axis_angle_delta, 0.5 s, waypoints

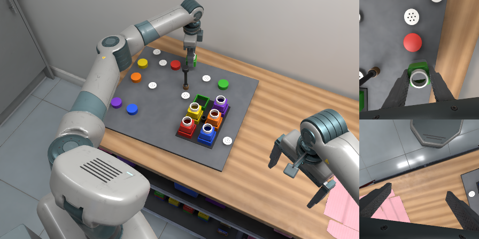R 509 -115 1098, 0 0 -100, 0 100 0, 128. L 705 573 859, 0 0 -100, 70 71 0, 43. Base. Camera 68 -253 1958, 31 46 -83, 81 -59 -2

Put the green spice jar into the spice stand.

right position: 0.0 0.0 0.0; rotation: -0.98 0.16 -0.06 0.1
left position: 0.1 -1.9 4.0; rotation: -0.06 0.05 -1.00 1.5; gripper: 3.7
base: 0.0 0.0 0.0
